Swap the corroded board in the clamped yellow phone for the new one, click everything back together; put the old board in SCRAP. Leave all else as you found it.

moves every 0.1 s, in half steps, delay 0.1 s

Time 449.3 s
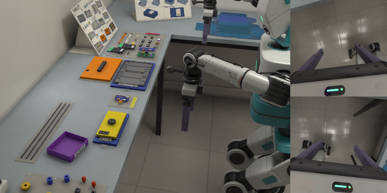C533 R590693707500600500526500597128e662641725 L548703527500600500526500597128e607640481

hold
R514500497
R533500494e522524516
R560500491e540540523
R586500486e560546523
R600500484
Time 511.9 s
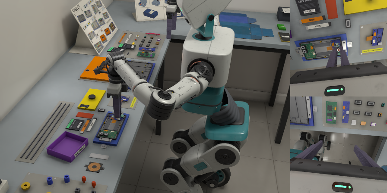C533 R543693723500600500526500597128e602659754 L477721558501600500520500598012e519665497

L497478501
L485470505
L470466509
L447474519e465472531
L426490525e456466542
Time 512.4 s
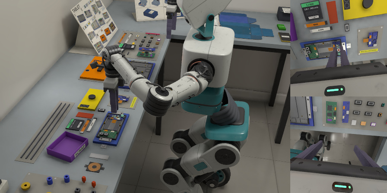C533 R543693723500600500526500597128e602659754 L473714559501600500520500598012e517663499

L424514526e453482543
L434534522e461498536
L460548513
L480550507
L493538501
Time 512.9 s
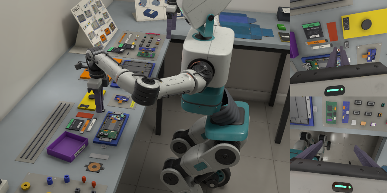C533 R543693723500600500526500597128e602659754 L457722565501600500520500598012e506660509

L498526499
hold
L502504501
hold
hold
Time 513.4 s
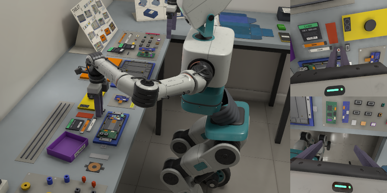C533 R543693723500600500526500597128e602659754 L456726565500600500520500598012e506661509

L500502500500500500507
hold
hold
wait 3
L500498500
L500492500
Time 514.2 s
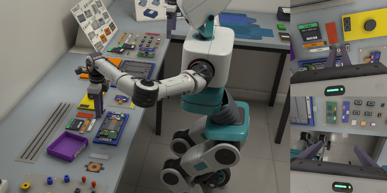C533 R543693723500600500526500597128e602659754 L456726565500600500520500598019e506662509

L500482500
L508464497
L520450493
L545454486
L569468479
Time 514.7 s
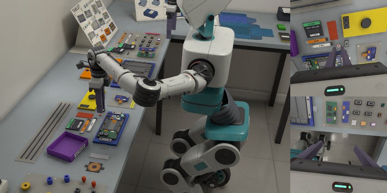C533 R543693723500600500526500597128e602659754 L461716564500600500520500598019e509660507

L582486476e548508459
L582500476
L567514481
L545526486
L522532494
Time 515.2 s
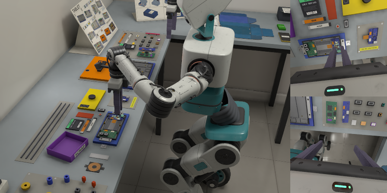C533 R543693723500600500526500597128e602659754 L480717558500600500520500598019e520665497

L507530499
L501518498
hold
L500502500
hold
L500502500500500500481
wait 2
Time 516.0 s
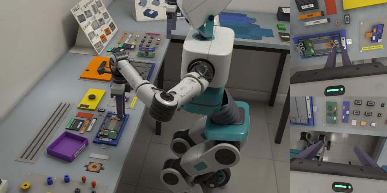C533 R543693723500600500526500597128e602659754 L481721558500600500520500598019e521666496

hold
hold
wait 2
L500502500496500500500
L500500500488500502500
L499500502479500504500
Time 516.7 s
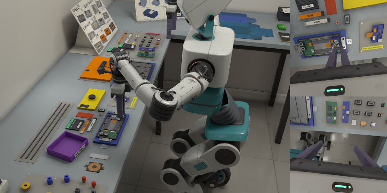C533 R543693723500600500526500597128e602659754 L481721558500600496520504598015e520665497

L499498502474500504500
L499498502472500505500
L499498502474500504500e463470536
L499498502479500504500
L499498502486500503500
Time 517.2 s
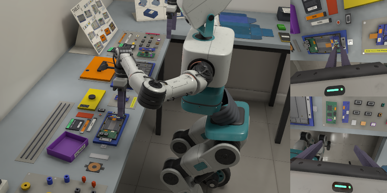C533 R543693723500600500526500597128e602659754 L481720558495596473519527594015e510658506

L500490500
L498476499
L491460490
L480452476
L460466455507500499500
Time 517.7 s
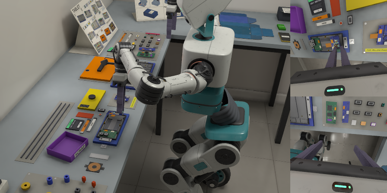C533 R543693723500600500526500597128e602659754 L479713556495595471519530594015e510656506

L440478436514500497500
L432492424516500498500
L431500421513500499500
L429502422512500498500
L427502421512500498500e506500496
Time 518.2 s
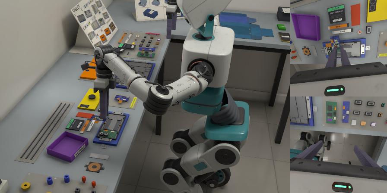C533 R543693723500600500526500597128e602659754 L463710538498599483519517597015e517662500

L427502421513502499500
L429500422513502499500
L432502425513500499500
L435506433513500499500
L450510448508500501500
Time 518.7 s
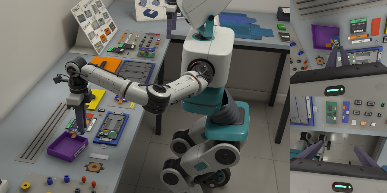C533 R543693723500600500526500597128e602659754 L444711518501600497519502598015e515662501

L466512466
L483508484
hold
hold
L500500500
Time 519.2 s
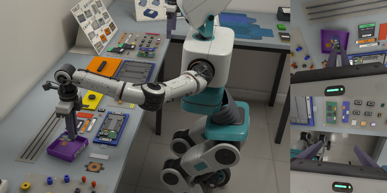C533 R543693723500600500526500597128e602659754 L438713511500600499520501598015e511662504

L500502500
L500516500
L500532500501500498500
L500542500
L498544499
L500536500
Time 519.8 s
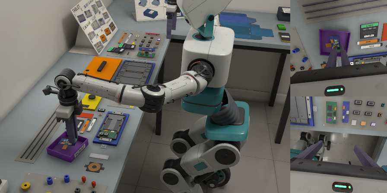C533 R543693723500600500526500597128e602659754 L438720511501600500520500598015e511664503

L500526500
L500514500
hold
hold
L500502500502500501510
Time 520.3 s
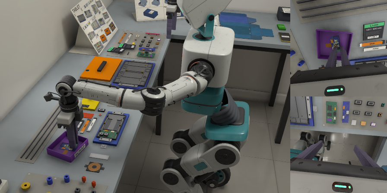C533 R543693723500600500526500597128e602659754 L438724511500600499519501598015e512666503

L500502500502500501504
hold
L500502500501500498500
L500488500
L500468500e498482506
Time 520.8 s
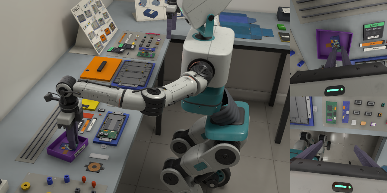C533 R543693723500600500526500597128e602659754 L438724511501600500519500598019e512666503

L504454510
L516456529
L526470550
L539484573
L546494587
